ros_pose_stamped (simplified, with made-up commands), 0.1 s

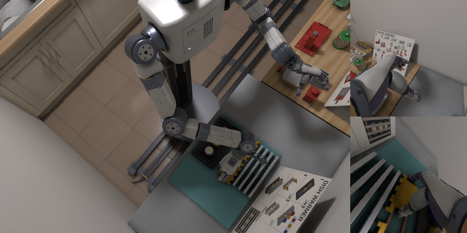R 558 -171 25, -5 -3 -100, 23 -97 2, 96, tips 15 -12 123, 24 106 124, 6 106 125, -10 40 66, -21 39 59. L 535 287 260, 59 -20 -78, -45 -89 -11, 96, tips 15 12 123, 21 -106 124, 4 -106 125, -13 -107 122, -28 -104 102. Base. Camera 650 -416 1421, -32 14 -94, 61 79 -9
right_pose: {position: {x: 0.5580, y: -0.1714, z: 0.0246}, orientation: {x: 0.993, y: 0.117, z: -0.026, w: 0.012}}
right_gripper: {position: 0.0960}
right_thumb: {thumb_x: 0.0153, thumb_y: -0.0122, thumb_z: 0.1230}
right_index: {index_x: 0.0239, index_y: 0.1057, index_z: 0.1240}
right_middle: {middle_x: 0.0064, middle_y: 0.1065, middle_z: 0.1253}
right_ring: {ring_x: -0.0099, ring_y: 0.0401, ring_z: 0.0659}
right_little: {little_x: -0.0212, little_y: 0.0390, little_z: 0.0593}
left_pose: {position: {x: 0.5348, y: 0.2867, z: 0.2599}, orientation: {x: 0.914, y: -0.237, z: 0.327, w: 0.024}}
left_gripper: {position: 0.0960}
left_thumb: {thumb_x: 0.0150, thumb_y: 0.0120, thumb_z: 0.1231}
left_index: {index_x: 0.0211, index_y: -0.1057, index_z: 0.1242}
left_middle: {middle_x: 0.0040, middle_y: -0.1062, middle_z: 0.1253}
left_ring: {ring_x: -0.0126, ring_y: -0.1069, ring_z: 0.1215}
left_little: {little_x: -0.0282, little_y: -0.1044, little_z: 0.1022}
base: {forward: 0.0000, left: 0.0000, turn_left: 0.000}

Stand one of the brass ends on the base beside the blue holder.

right_pose: {position: {x: 0.5580, y: -0.1716, z: 0.0247}, orientation: {x: 0.993, y: 0.117, z: -0.026, w: 0.013}}
right_thumb: {thumb_x: 0.0154, thumb_y: -0.0097, thumb_z: 0.1236}
right_index: {index_x: 0.0240, index_y: 0.1018, index_z: 0.1244}
right_middle: {middle_x: 0.0065, middle_y: 0.1041, middle_z: 0.1253}
right_ring: {ring_x: -0.0099, ring_y: 0.0404, ring_z: 0.0655}
right_little: {little_x: -0.0209, little_y: 0.0390, little_z: 0.0593}
left_pose: {position: {x: 0.5347, y: 0.2867, z: 0.2599}, orientation: {x: 0.914, y: -0.237, z: 0.327, w: 0.024}}
base: {forward: 0.0000, left: 0.0001, turn_left: 0.000}
